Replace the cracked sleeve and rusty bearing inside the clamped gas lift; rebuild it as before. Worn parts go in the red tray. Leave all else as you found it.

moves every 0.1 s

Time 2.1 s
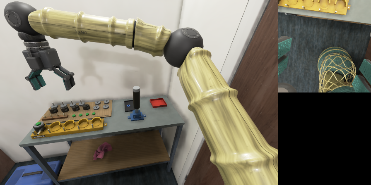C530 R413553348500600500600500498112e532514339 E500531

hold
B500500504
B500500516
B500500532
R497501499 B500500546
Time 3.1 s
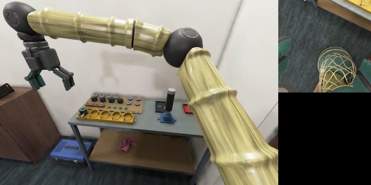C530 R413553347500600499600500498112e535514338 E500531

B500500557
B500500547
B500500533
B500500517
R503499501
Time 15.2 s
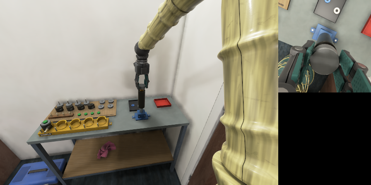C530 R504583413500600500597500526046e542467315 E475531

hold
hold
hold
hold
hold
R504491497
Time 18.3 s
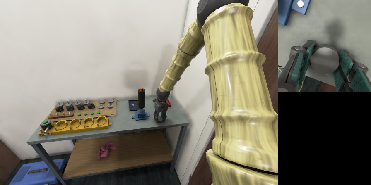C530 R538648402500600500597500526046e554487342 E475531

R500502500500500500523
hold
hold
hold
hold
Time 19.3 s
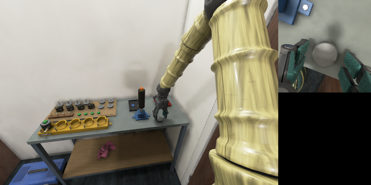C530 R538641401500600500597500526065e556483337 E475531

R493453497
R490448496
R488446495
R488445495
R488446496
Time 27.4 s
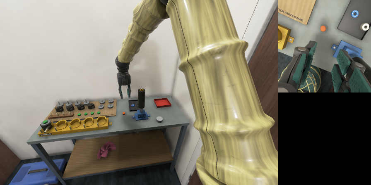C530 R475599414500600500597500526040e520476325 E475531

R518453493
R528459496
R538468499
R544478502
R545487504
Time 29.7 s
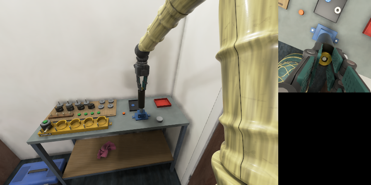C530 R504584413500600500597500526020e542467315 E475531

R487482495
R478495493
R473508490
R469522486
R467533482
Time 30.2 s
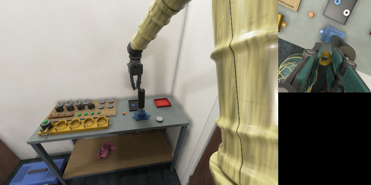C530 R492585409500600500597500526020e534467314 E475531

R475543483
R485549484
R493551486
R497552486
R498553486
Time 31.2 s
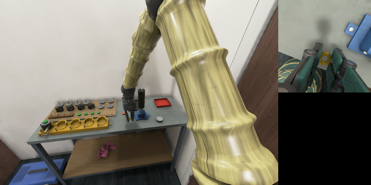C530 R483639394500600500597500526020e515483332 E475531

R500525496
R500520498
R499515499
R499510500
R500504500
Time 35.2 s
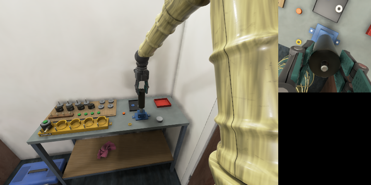C530 R504594414500600499597500526048e540470320 E475531

hold
hold
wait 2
R500488499
R500475499
R500466499501500500500
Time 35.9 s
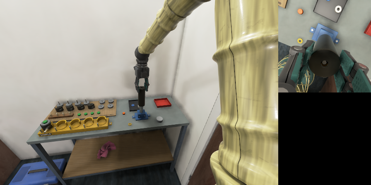C530 R504587413500600499597500526048e541468317 E475531

R500464499
R500465500e507493488
R500466500
R500466500
R500466500
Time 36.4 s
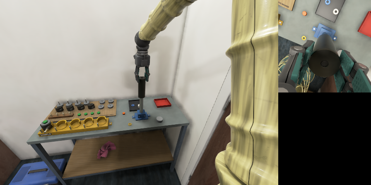C530 R504571413500600500597501526048e544464310 E475531

R499467500
R499467500
R500467500
R499468499
R494473498
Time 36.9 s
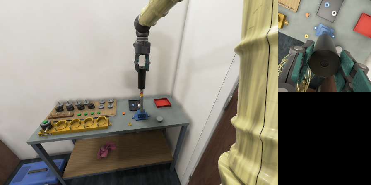C530 R503552413500600500597500526048e544462305 E475531

R487481496
R474497494
R463513491
R460527491
R465536492
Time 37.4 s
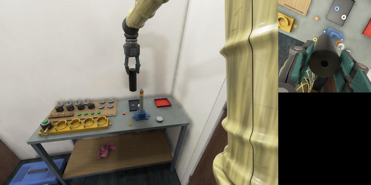C530 R487558410500600500597500526048e535462305 E475531

R475543493
R482548495
R487550496
R489550497
R489550497
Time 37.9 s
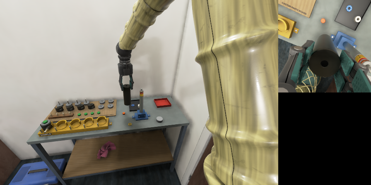C530 R478585408500600500597500526048e525467313 E475531

R489550497
R489550496
R489549496
R492540497e490515520
R496529499e495512516
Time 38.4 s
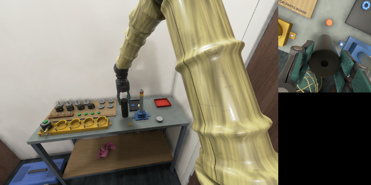C530 R473610406500600500597500526048e517476324 E475531

R499521499e496510511
R499517499e496508508
R499512499e496505506
R500507499e497503504
R501502499e499502502
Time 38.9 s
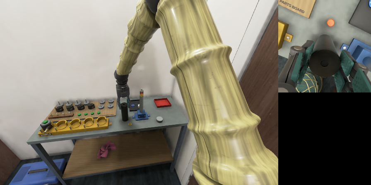C530 R472619406500600500597500526048e515480328 E475531

Re500501501
R500499500
hold
R500501500500500500524
hold
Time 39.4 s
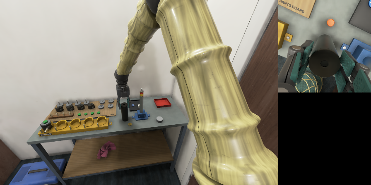C530 R472619407500600500597500526060e515480329 E475531

hold
hold
R500497499
R500485499
R500472500500500500468
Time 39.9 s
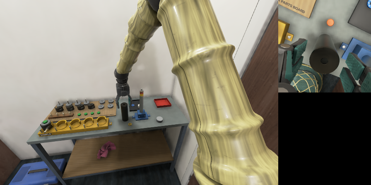C530 R473617406500600500597500526072e516479327 E475531

R504463500
R509461500
R516458502
R522456503
R527458503
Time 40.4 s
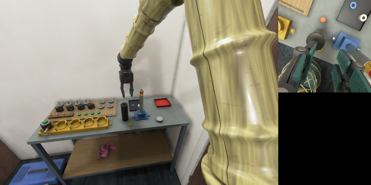C530 R481593407500600500597500526040e525470318 E475531

R532463503
R539473505
R544484506
R541495505
R532502503
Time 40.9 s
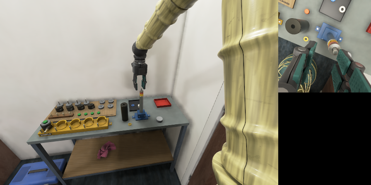C530 R502583410499600500597501526040e540465312 E475531

R518503502
hold
hold
hold
R498508506
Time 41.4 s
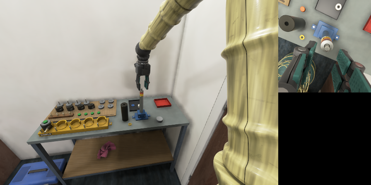C530 R505583410500600500597500526040e542466313 E475531

R496515512
R496518510
R498515504
R499507499
hold
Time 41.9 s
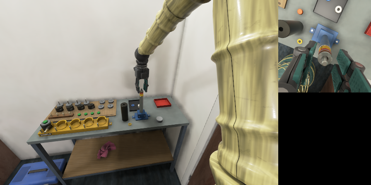C530 R503591413500600500597500526040e540469318 E475531

R500500500
R500500500500500500473
hold
hold
hold
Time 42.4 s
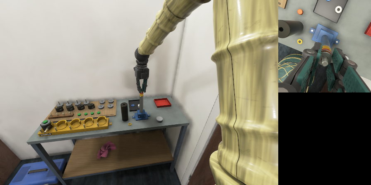C530 R503591413500600500597500526021e540469318 E475531

hold
hold
R500485500
R501472500
R505470499
R511478499
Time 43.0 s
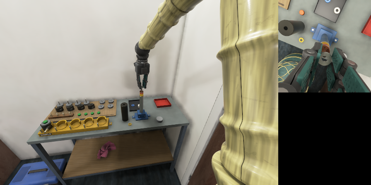C530 R504581414500600500597500526021e542466314 E475531

R521495502
R528510504
R527528509
R522541513
R515549516
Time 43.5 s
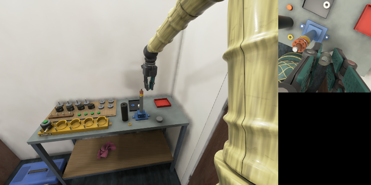C530 R517590417499600499597501526021e548469320 E475531

R509550516
R507550516e499523533
R507550517e500525533
R507551517e498527533
R507551516e498529532
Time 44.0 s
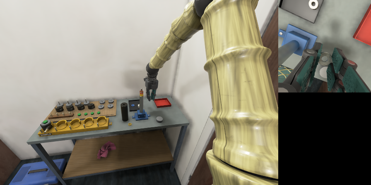C530 R522619426500600499597500526021e548483338 E475531

R507551516e498530531
R507549516e498531530
R505541512e498526524
R502532507e498520517
R500524503
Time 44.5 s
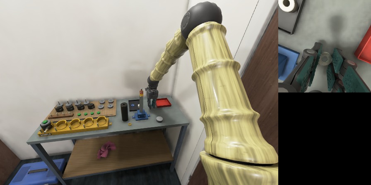C530 R525643433500600499597500526021e547498352 E475531

R500519501
R500514500
R500509500
R500504500
hold
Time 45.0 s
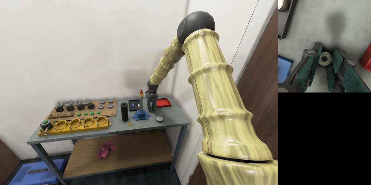C530 R526650434500600500597500526021e546502356 E475531

hold
R500501500500500500519
hold
hold
hold
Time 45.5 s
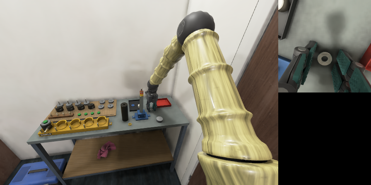C530 R526650434500600500597500526040e546502356 E475531

R500493499
R499480499
R496465499
R492454498
R489450498
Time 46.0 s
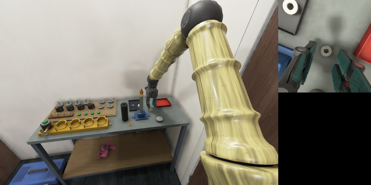C530 R524636433500600500597500526040e547495349 E475531

R487449498
R487449498
R487448497
R487448497
R487449497e500482479
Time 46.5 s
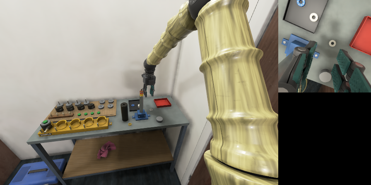C530 R517608432500600500597500526040e545482337 E475531

R487450496e500483480
R486450494e498483478
R484455486e496482476
R482462476e495481472
R483474470e496482471
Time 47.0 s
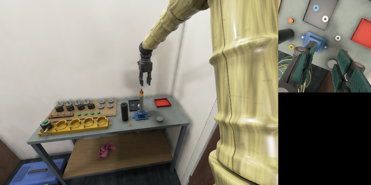C530 R509583426500600500597500526040e543472323 E475531

R486487469e497485475
R490501475
R493513482
R495520489
R498523495
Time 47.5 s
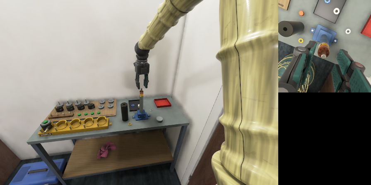C530 R504584414500600500597500526040e541467316 E475531

R500521499
R500516500
R500509500
hold
R500500499
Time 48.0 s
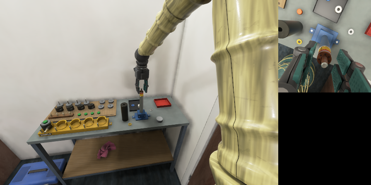C530 R504592414500600500597500526040e540469319 E475531

R500500500500500500473
R499500500
hold
hold
hold
hold
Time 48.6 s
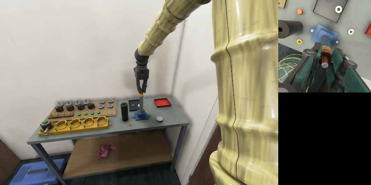C530 R503592414500600500597500526021e540469319 E475531

R500482500
R501466500
R504467502
R510480508
R521500519
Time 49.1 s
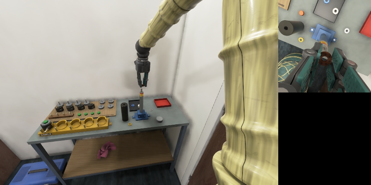C530 R506579415500600500597500526021e543467315 E475531

R530515527
R533526529
R532531528
R530536525
R527539523
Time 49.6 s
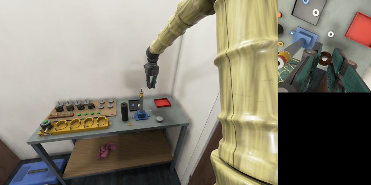C530 R523593429500600499597501526021e550476329 E475531

R526542522e512523528
R526542522e513525528
R526542522e512526528
R525542522e510527527
R524542521e510529526
